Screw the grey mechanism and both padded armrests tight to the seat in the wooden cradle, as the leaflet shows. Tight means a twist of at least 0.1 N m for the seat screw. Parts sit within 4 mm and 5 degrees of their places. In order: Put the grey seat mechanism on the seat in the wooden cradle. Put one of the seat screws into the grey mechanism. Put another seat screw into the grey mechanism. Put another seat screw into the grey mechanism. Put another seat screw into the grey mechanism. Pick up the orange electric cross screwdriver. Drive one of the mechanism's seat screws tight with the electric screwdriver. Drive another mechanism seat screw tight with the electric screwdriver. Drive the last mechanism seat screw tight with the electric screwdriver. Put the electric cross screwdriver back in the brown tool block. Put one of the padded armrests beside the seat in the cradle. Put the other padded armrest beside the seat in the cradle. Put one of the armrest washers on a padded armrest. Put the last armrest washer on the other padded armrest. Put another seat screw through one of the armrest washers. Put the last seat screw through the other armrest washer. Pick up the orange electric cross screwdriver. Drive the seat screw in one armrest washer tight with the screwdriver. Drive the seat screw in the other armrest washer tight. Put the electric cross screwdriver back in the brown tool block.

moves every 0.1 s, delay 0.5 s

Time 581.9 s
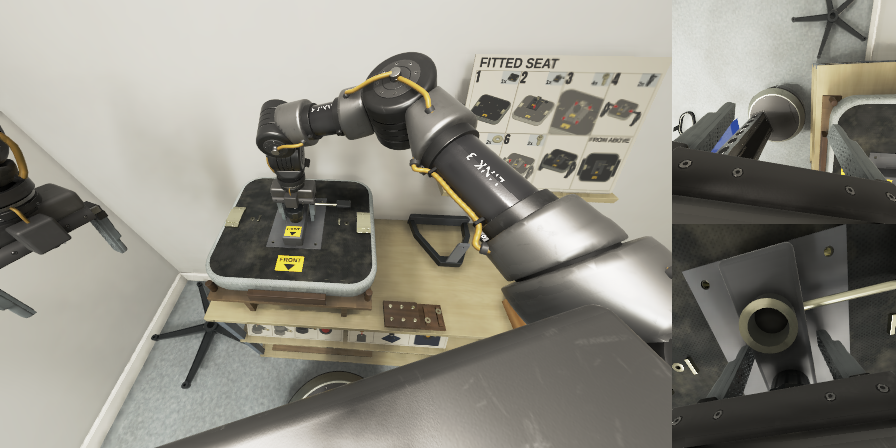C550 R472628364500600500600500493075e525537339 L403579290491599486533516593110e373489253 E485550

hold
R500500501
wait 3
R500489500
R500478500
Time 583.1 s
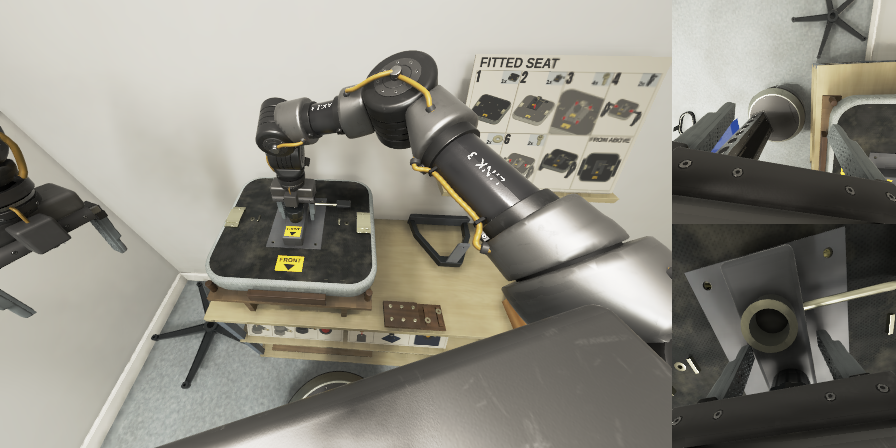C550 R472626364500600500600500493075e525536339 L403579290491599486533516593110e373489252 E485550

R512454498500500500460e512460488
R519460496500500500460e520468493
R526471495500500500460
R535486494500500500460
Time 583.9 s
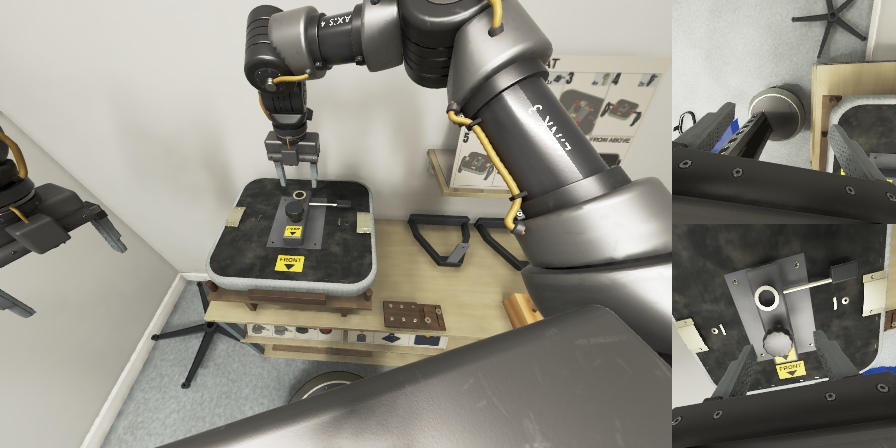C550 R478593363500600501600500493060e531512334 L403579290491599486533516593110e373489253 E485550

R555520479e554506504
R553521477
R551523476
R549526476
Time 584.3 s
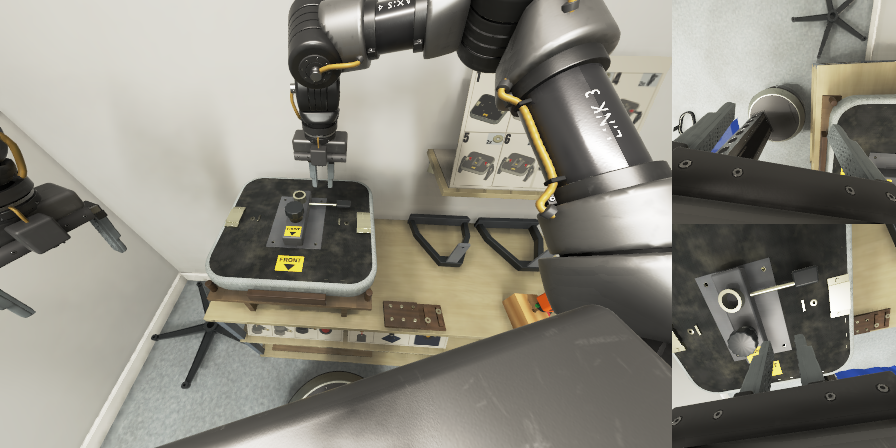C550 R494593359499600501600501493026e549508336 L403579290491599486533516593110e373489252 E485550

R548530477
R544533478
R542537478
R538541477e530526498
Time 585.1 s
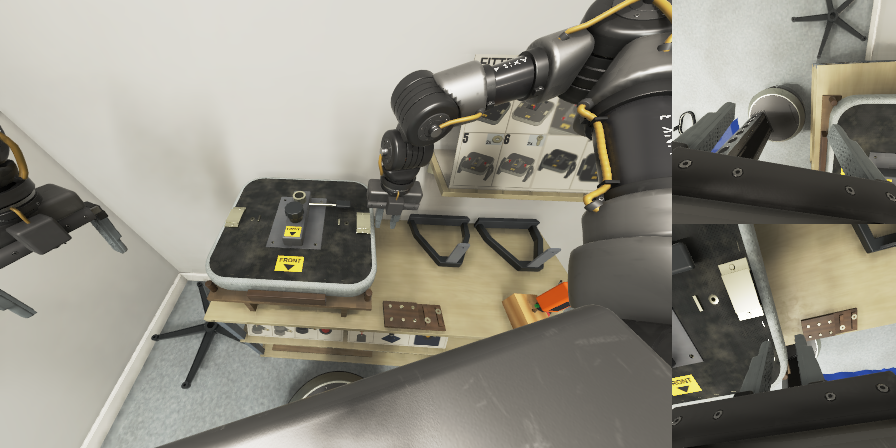C550 R533614342499600501600501493026e588519338 L403579290491599486533516593110e373490253 E485550

R514552474
R507552473e500552505
R502553471e495555504
R496551470
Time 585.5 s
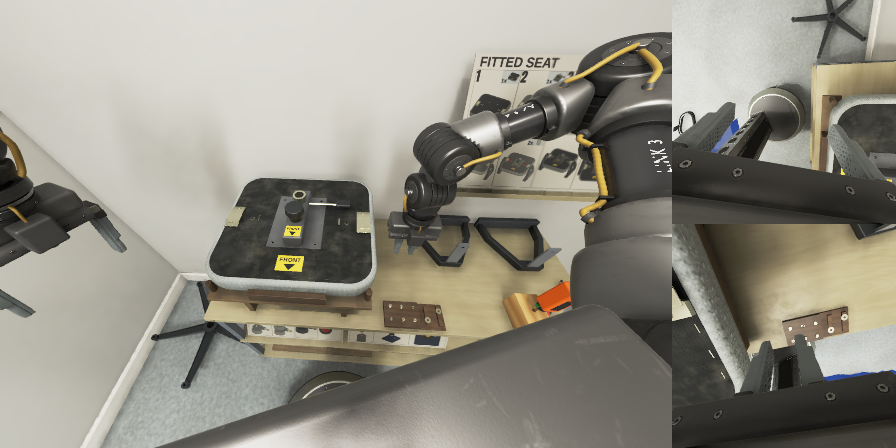C550 R546631333500600501600500493026e599530338 L403579290491599486533516593110e373489252 E485550

R491548471
R487541473
R485532478
R487522483
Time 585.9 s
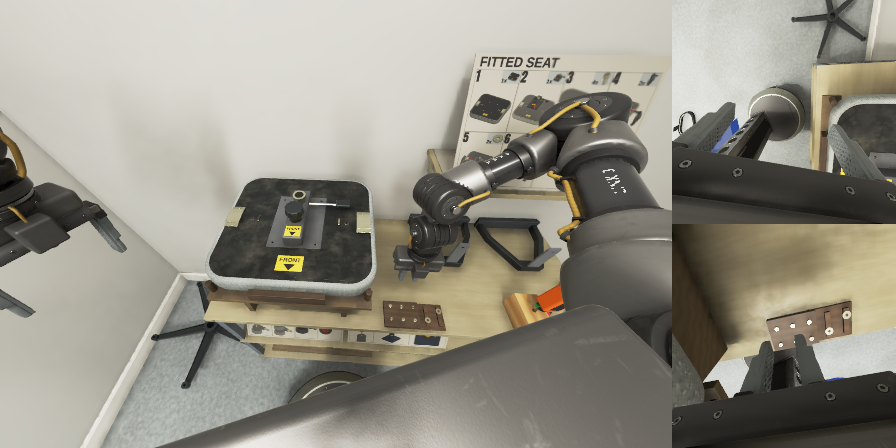C550 R551651323500600500600500494026e601548339 L403579290491599486533516593110e373489252 E485550

R490514488
R494507494
hold
hold
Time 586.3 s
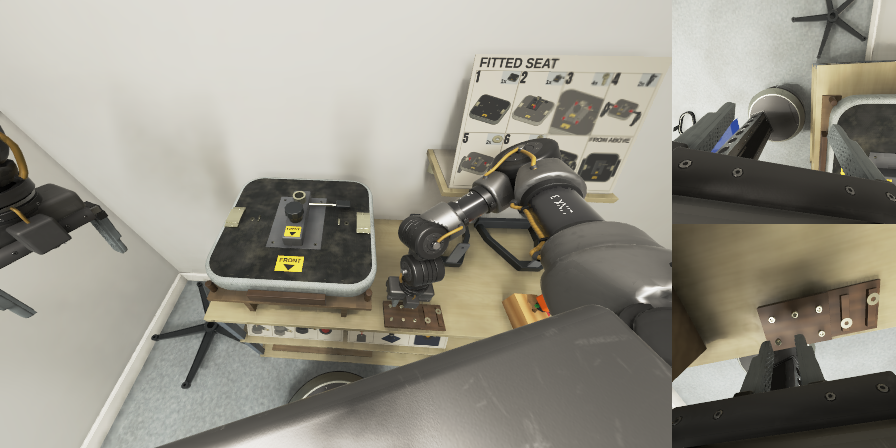C550 R547669312500600500600500494026e594569341 L403579290491599486533516593110e373489252 E485550

hold
R500508497
R500516496499500499500
R500520496
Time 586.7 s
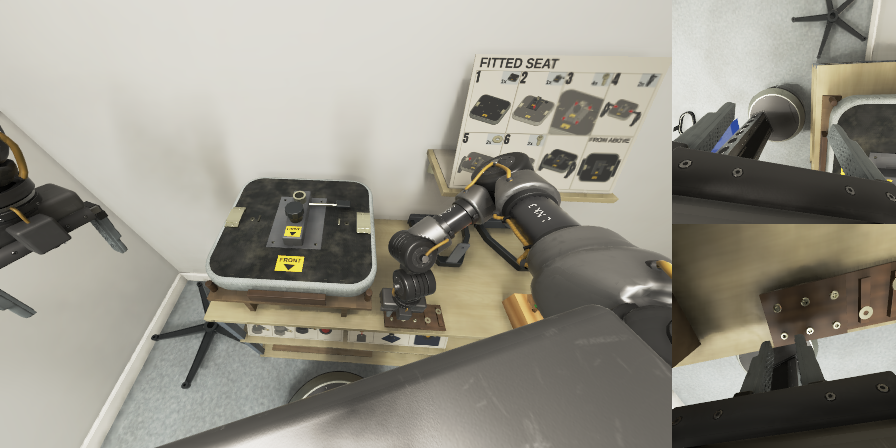C550 R544675308500600501600500494026e588576341 L403579290491599486533516593110e373489253 E485550

R500517499
R500514500
R500510500
R500506500
hold
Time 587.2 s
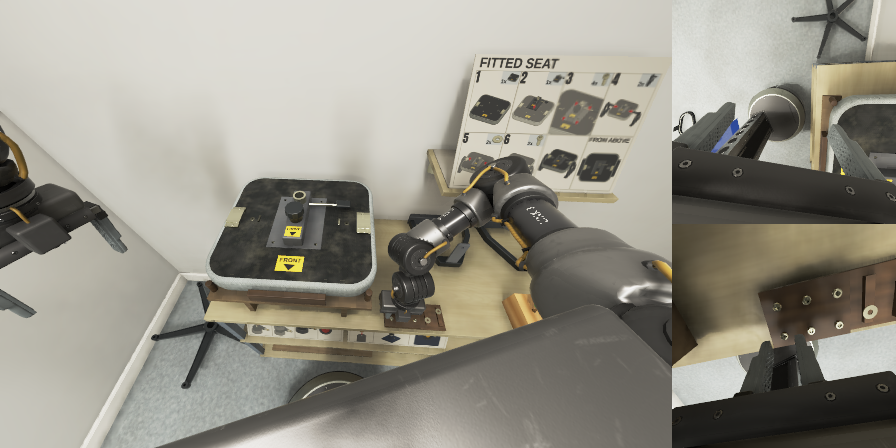C550 R544677307500600500600500494026e587579341 L403579290491599486533516593110e373489253 E485550

hold
R500500500500501500474
hold
hold
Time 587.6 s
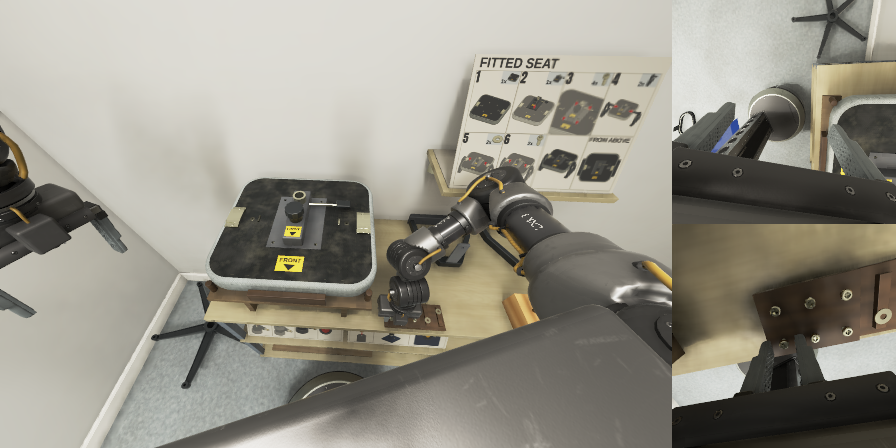C550 R544683307501600500600499494026e587583339 L403579290491599486533516593110e373489253 E485550

hold
hold
hold
R500492499e498493504
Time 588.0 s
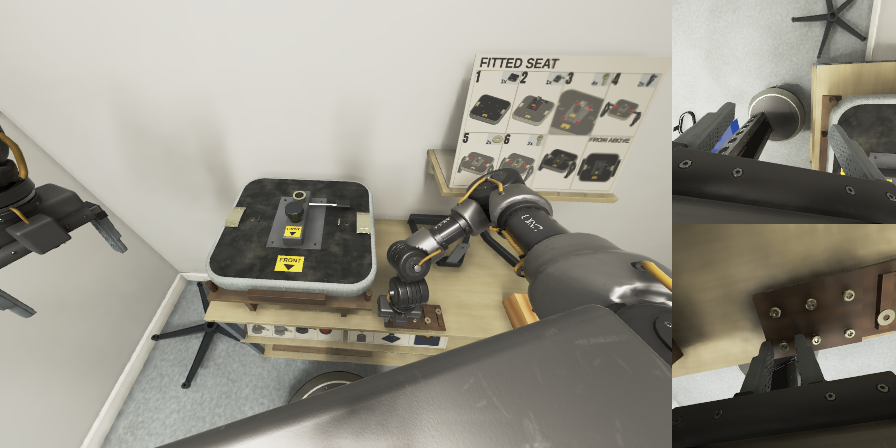C550 R544684307501600500600499494019e588584339 L403579290491599486533516593110e373489253 E485550

R500484500e498487506
R500478500e498482508
R502477501e499482506
R504475502e501479506
R506473504
R512468509
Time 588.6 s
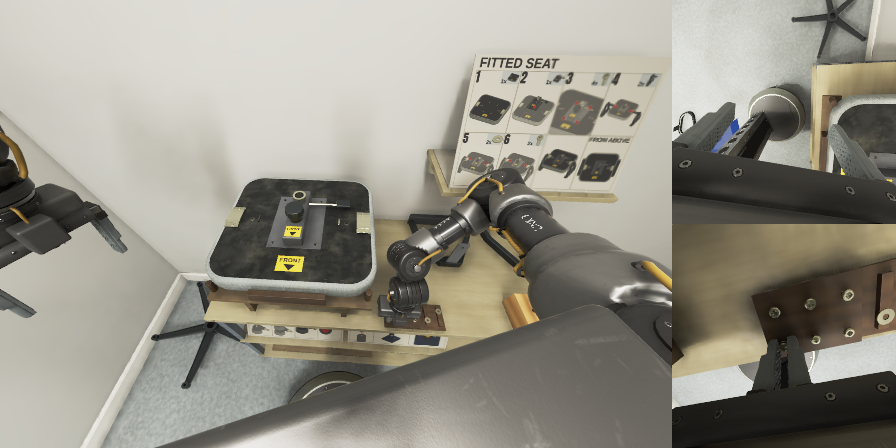C550 R544683307501600500600499493009e587583339 L403579290491599486533516593110e373489253 E485550

R519463515
R527462523
R533463530
R533467533
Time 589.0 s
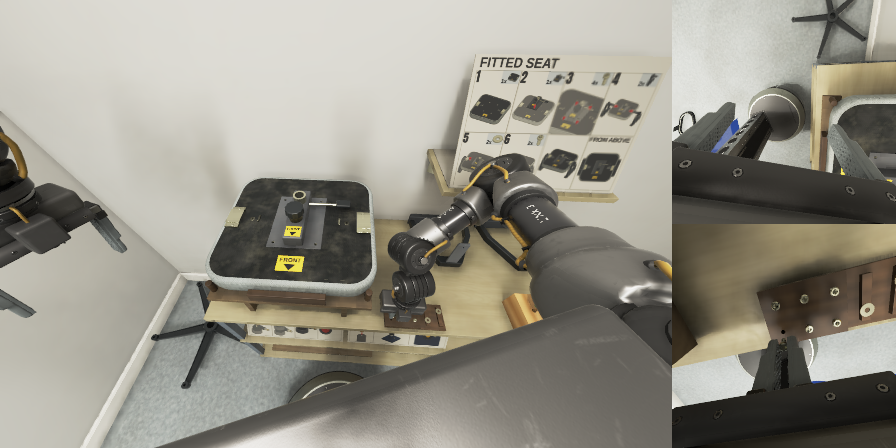C550 R544674307500600500600500494009e587576342 L403579290491599486533516593110e373489253 E485550

R528468534e542467477
R516468530e524469485
R502466526e508470494
R485461520e491469504
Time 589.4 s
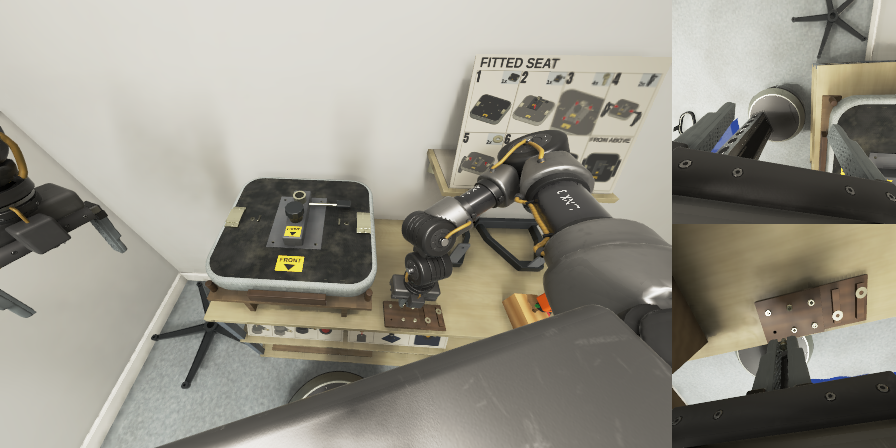C550 R551660313500600500600500494009e598563341 L403579290491599486533516593110e373489252 E485550

R472457516e477466511
R462456510e466465515
R457458507e460466515
R452461506e456468514
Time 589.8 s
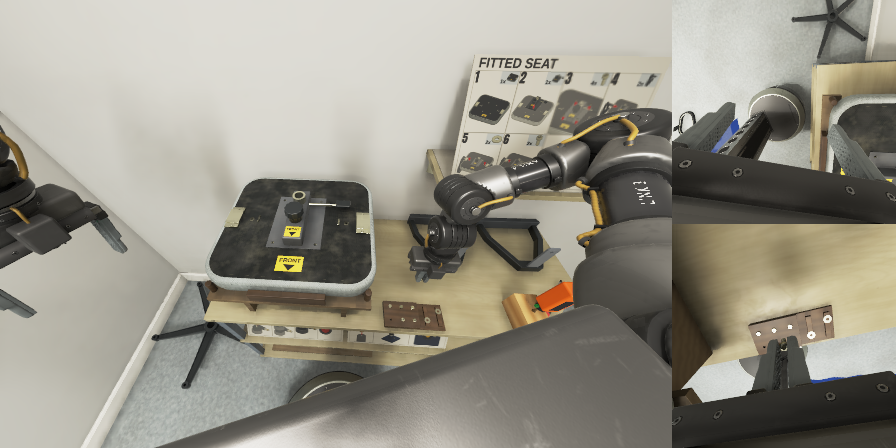C550 R561648325500600500600500493009e614550332 L403579290491599486533516593110e373490253 E485550

R449464505e453469512
R447469506e452472510
R446473507e451477508
R443480508e447483507
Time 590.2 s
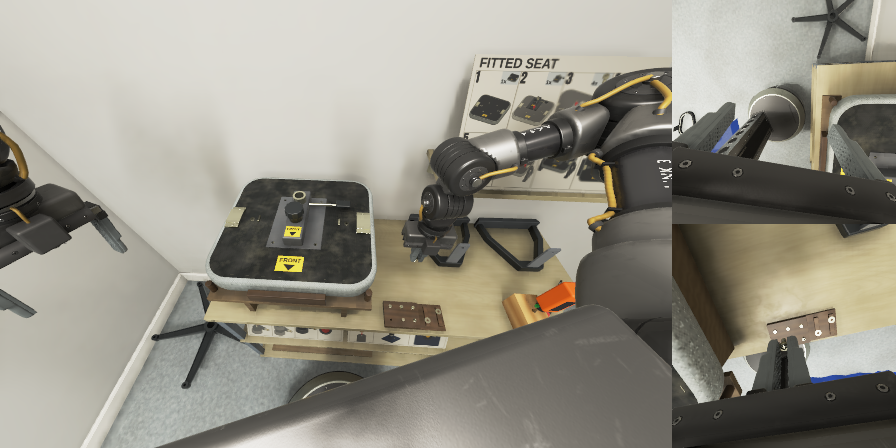C550 R553632332500600500600500493009e607537335 L403579290491599486533516593110e373489253 E485550

R441487509e445489506
R439496509
R440502508
R446508506
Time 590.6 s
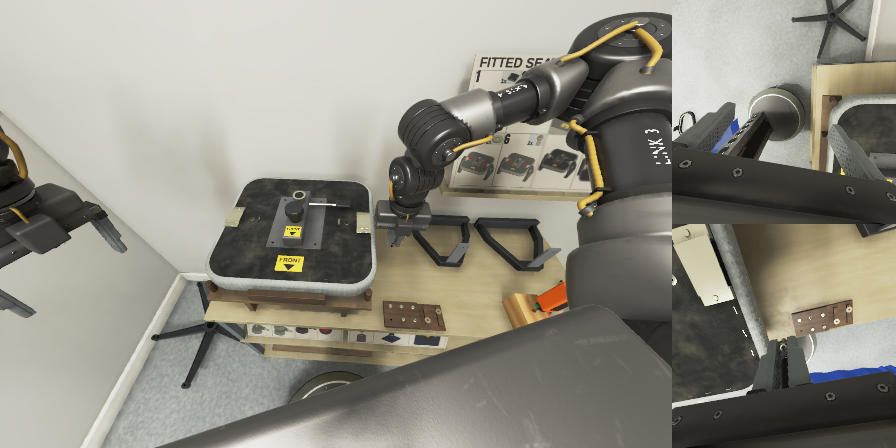C550 R534617334501600500600499493009e589525340 L403579290491599486533517593110e373489253 E485550

R454511504
R464512503
R475511502
R483511502
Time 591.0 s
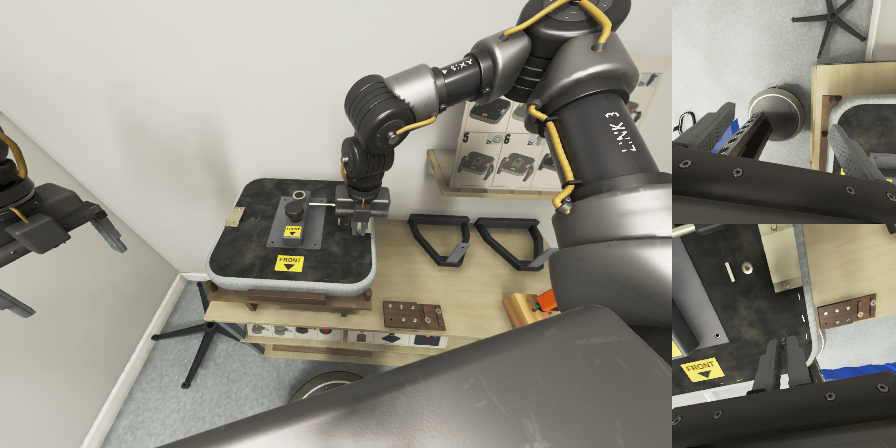C550 R511612337501600499600499493009e567520342 L403579290491599486533516593110e373489253 E485550

R487511502
R491512501
R495511500
R498508500
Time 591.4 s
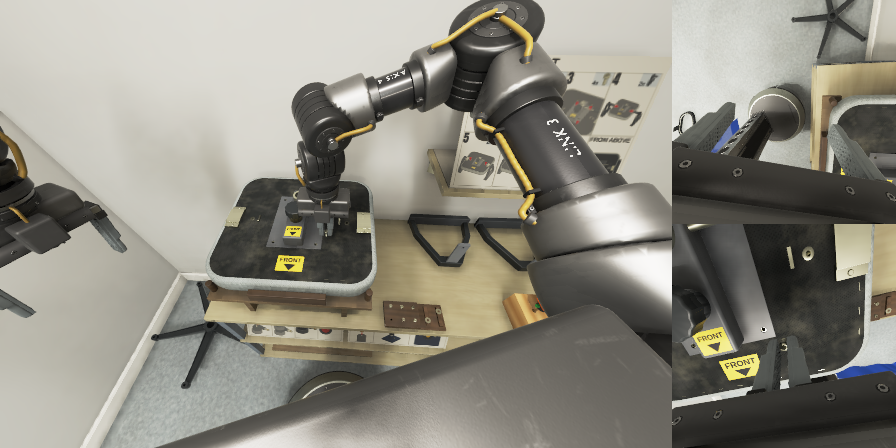C550 R492615339501600499600499493009e549524343 L403579290491599486533516593110e373489252 E485550

hold
hold
hold
R500501500
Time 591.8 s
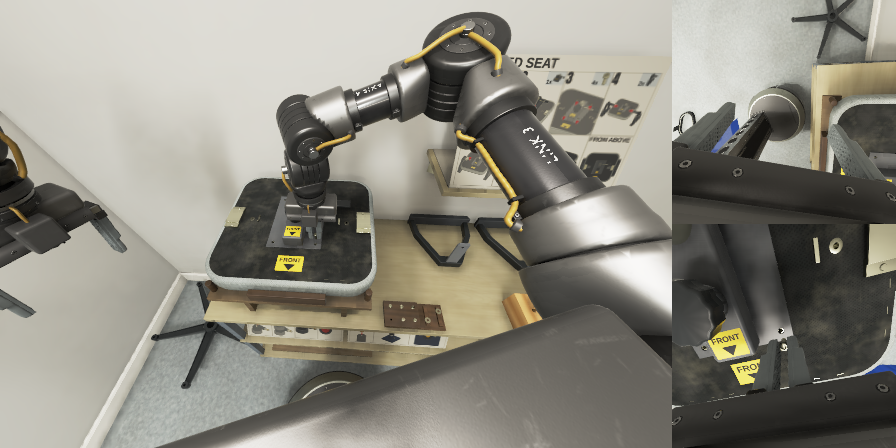C550 R486620340501600499600499494009e542527343 L403579290491599486533516593110e373489252 E485550

R500503501
R500505501
R501505501
R501505501
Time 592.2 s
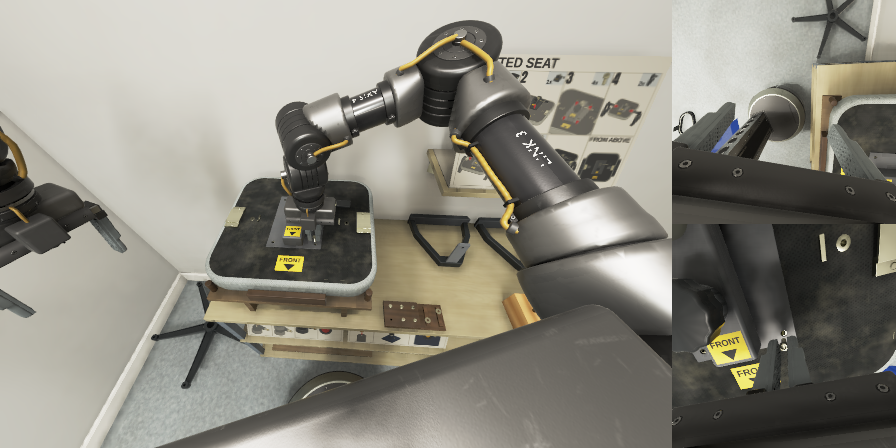C550 R486622340501600500600499494009e542529343 L403579290491599486533516593110e373489252 E485550

R500505500
R500505500
R500505500
R500505500e500500500
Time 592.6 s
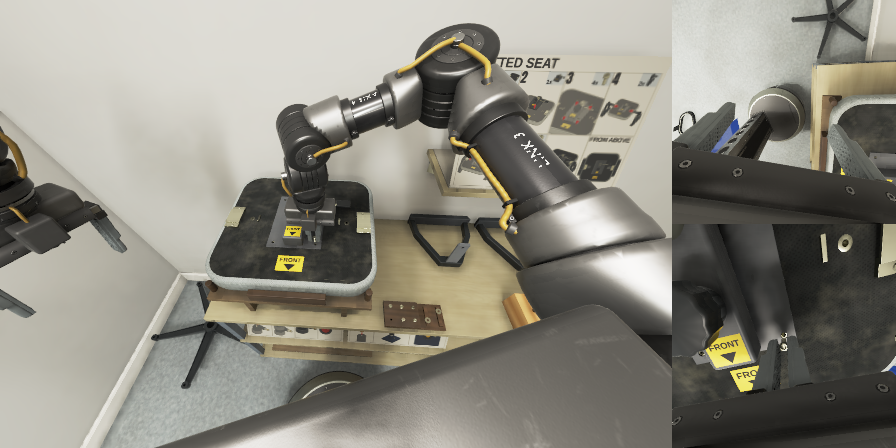C550 R486623340501600500600499493009e542529343 L403579290491599486533516593110e373489252 E485550

R500506500
R500505500
R500506500
R500506500
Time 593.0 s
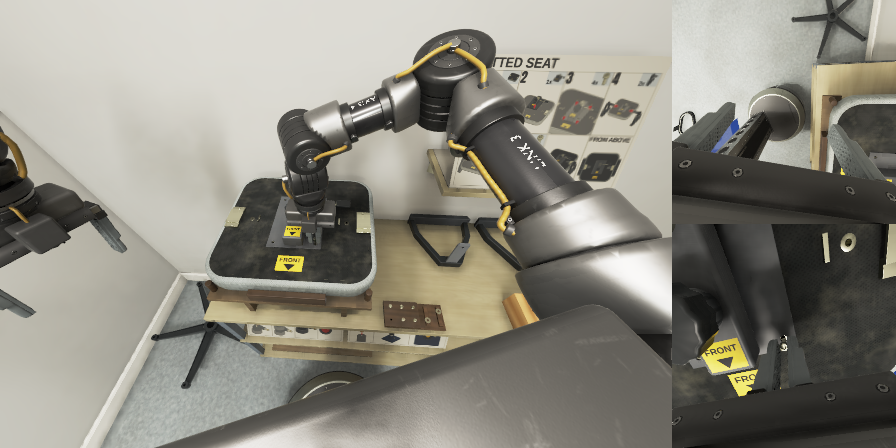C550 R486625340501600500600499494009e541531343 L403579290491599486533516593110e373489252 E485550

R500505500500500501500
R500503500
hold
hold
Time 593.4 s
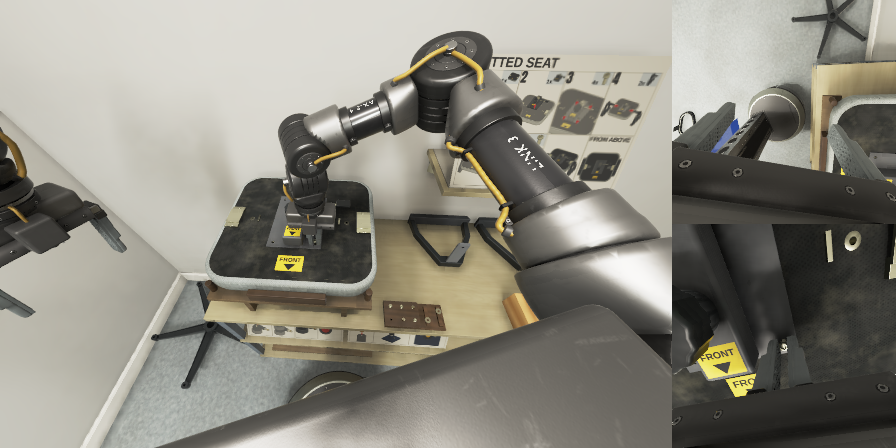C550 R486627340501600500600499494009e541531344 L403579290491599486533516593110e373489252 E485550

hold
R500500500
hold
hold
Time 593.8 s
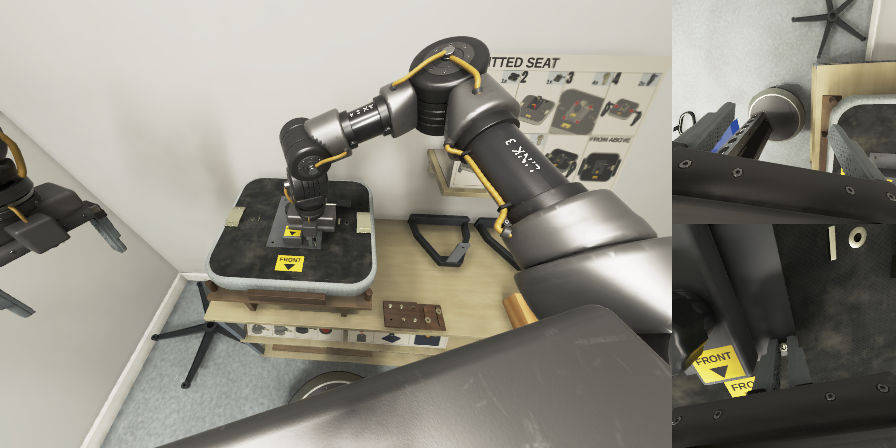C550 R486628340500600500600500493009e541533344 L403579290491599486533516593110e373489253 E485550

hold
R500500500500500500510
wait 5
R500492500
R501484500
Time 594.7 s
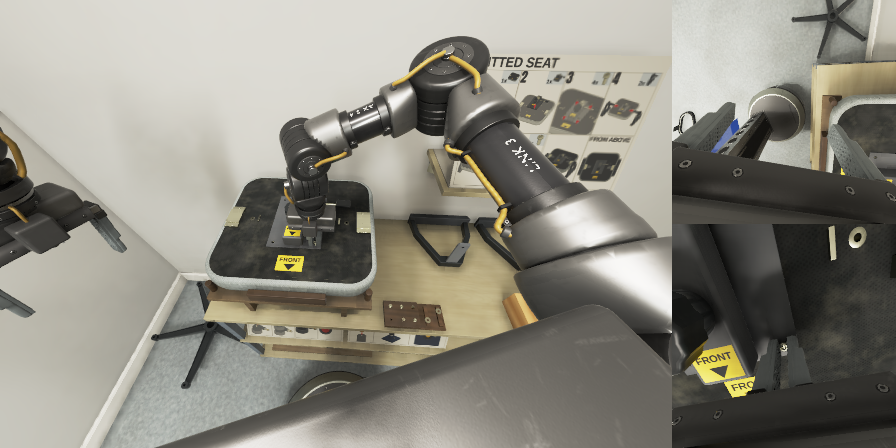C550 R486628340500600500600500493012e541533344 L403579290491599486533516593110e373489252 E485550

R502479500
R506481499
R515485498
R526489496
R540493494
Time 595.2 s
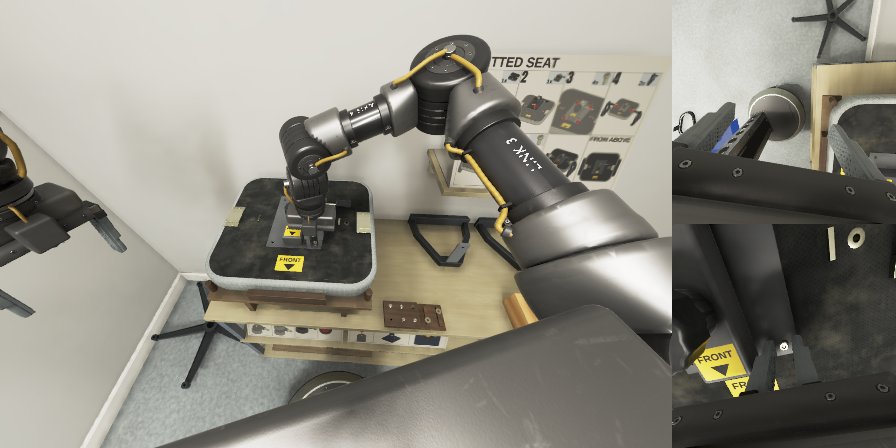C550 R486627340500600500600500493019e541532344 L403579290491599486533516593110e373489252 E485550

R550496493500499500506
R556498492e550494500
R558500491
R558503491
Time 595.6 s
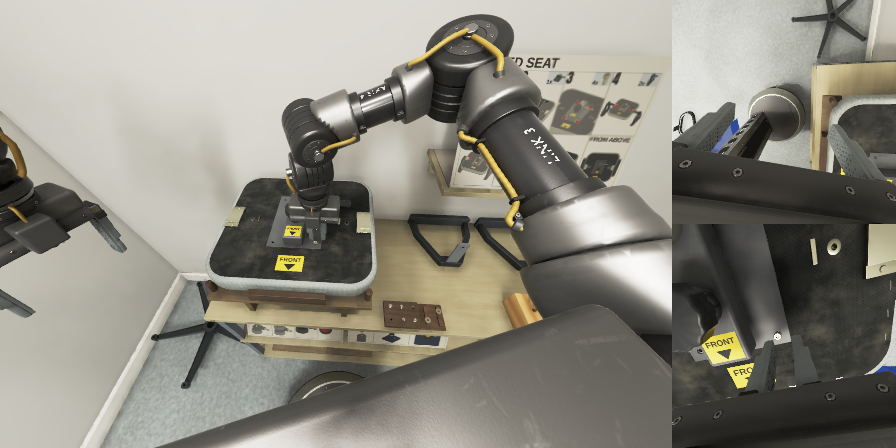C550 R489620340500600500600500493019e545527343 L403579290491599486533516593110e373489252 E485550

R557508490
R555515489
R551523488
R545532487
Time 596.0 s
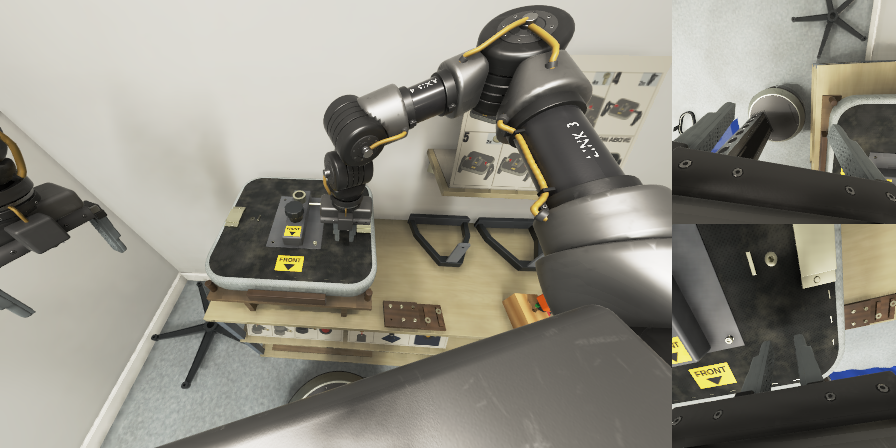C550 R508618337500600500600500494025e561525344 L403579290491599486533516593110e373489252 E485550

R539540487e529530496
R531546486
R524550485
R516553484
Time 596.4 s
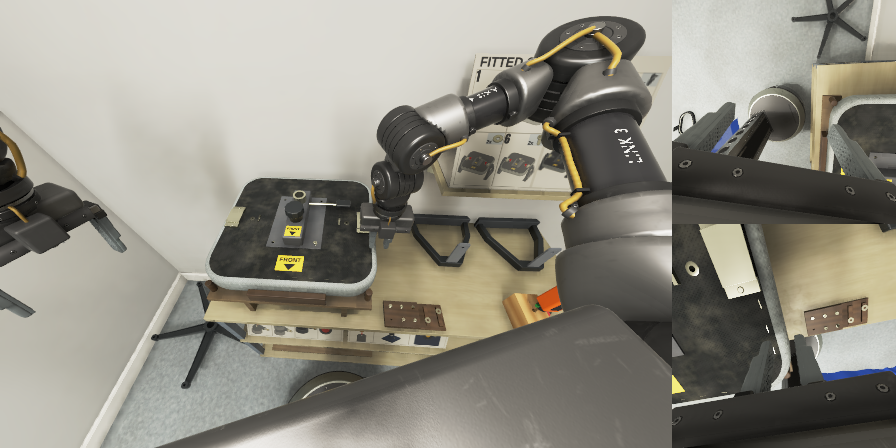C550 R530622333499600500600501494025e583527342 L403579290491599486533516593110e373489252 E485550

R510554484
R503553484
R498551484e488543501
R494544486e487537501
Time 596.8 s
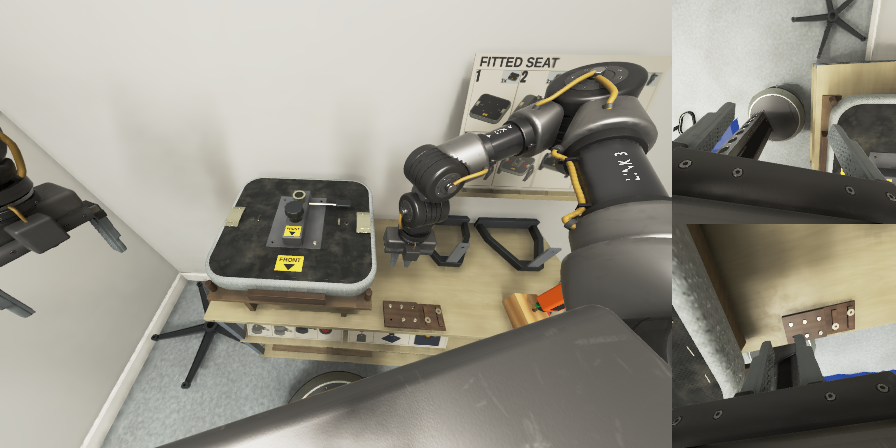C550 R544638328500600500600500494025e596539341 L403579290491599486533516593110e373489252 E485550

R492537489e485531500
R492526492
R494518495
R496509497
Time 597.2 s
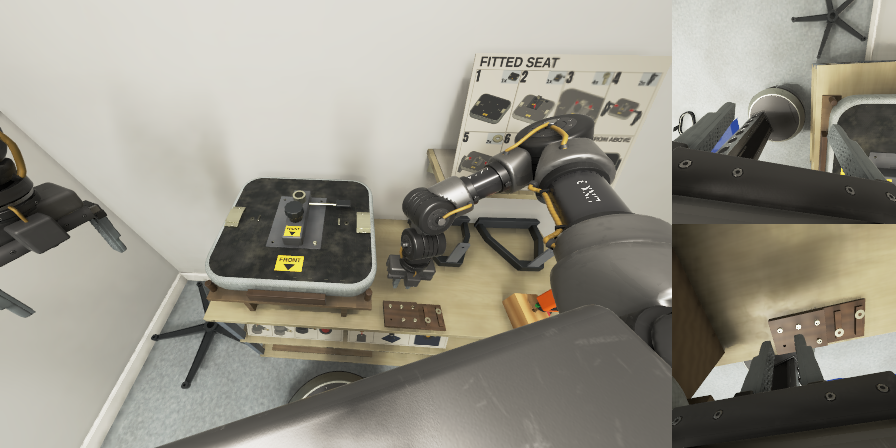C550 R548659322500600500600500494025e597557341 L403579290491599486533516593110e373489252 E485550

hold
hold
hold
R499508500
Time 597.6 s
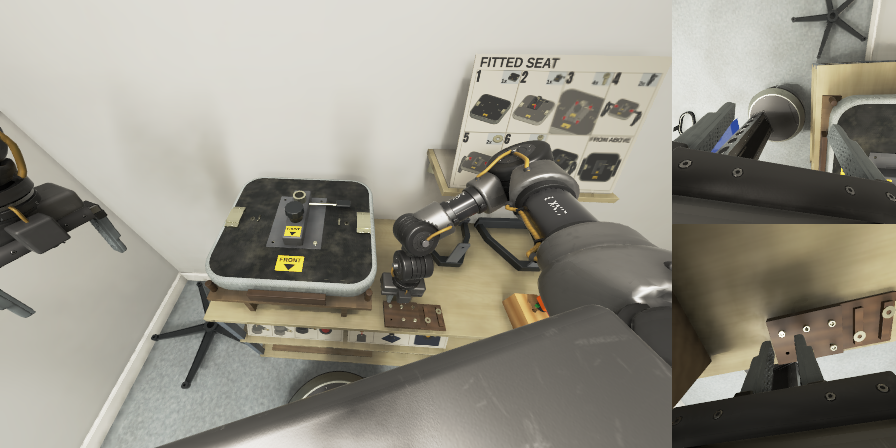C550 R545673318500600500600500494025e592570341 L403579290491599486533516593110e373489252 E485550

R499516499501501500500
R500520499
R501516499500500500500
R500513500
R499510500
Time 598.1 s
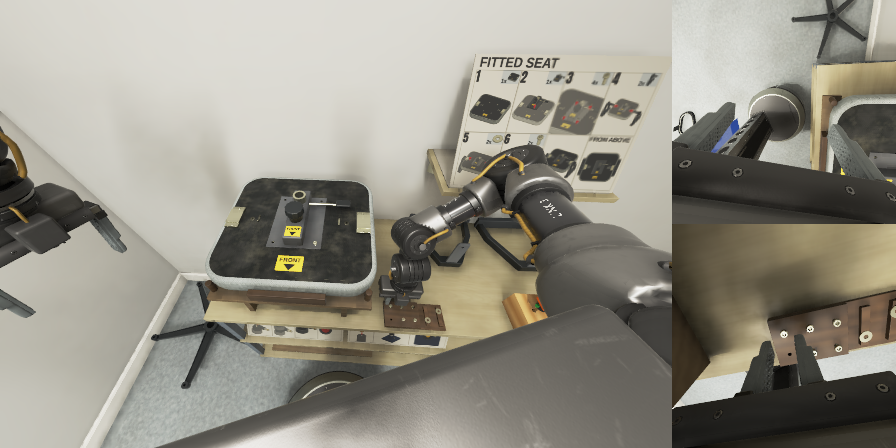C550 R544675317500600500600500494025e591572341 L403579290491599486533516593110e373489252 E485550

R500506500
hold
hold
R500500500500500500474
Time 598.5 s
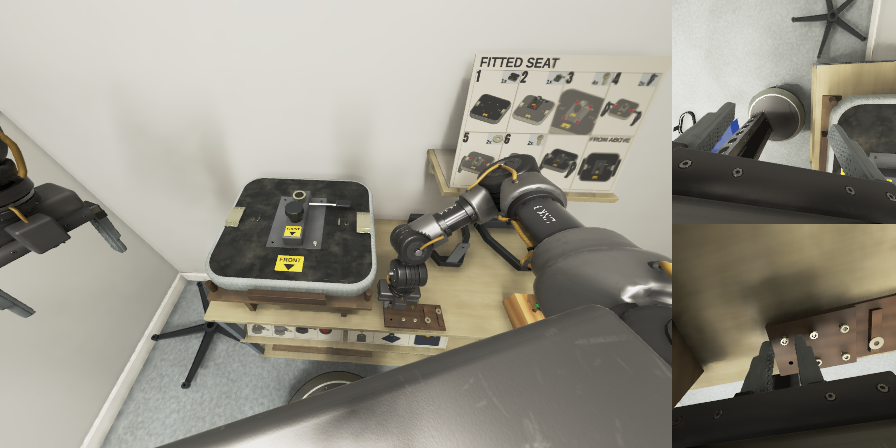C550 R544680317500600501600500493025e591577340 L403579290491599486533516593110e373489252 E485550

hold
hold
hold
hold
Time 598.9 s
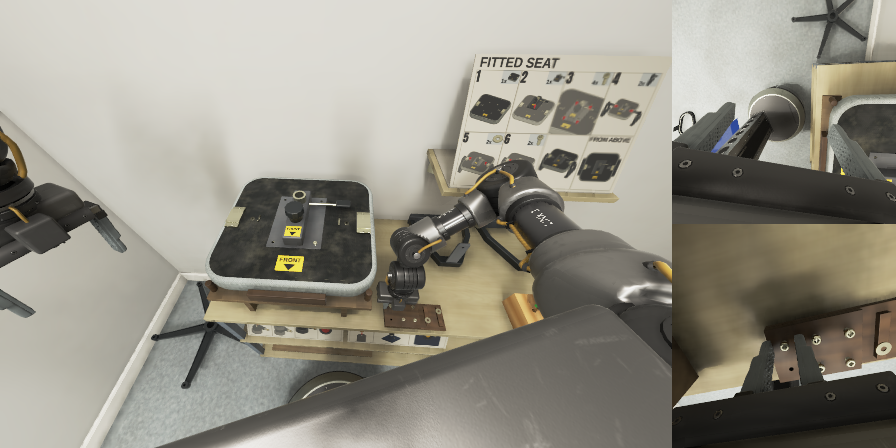C550 R544684317500600500600500494025e591579339 L403579290491599486533516593110e373489252 E485550

hold
hold
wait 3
R500492500
R500484500
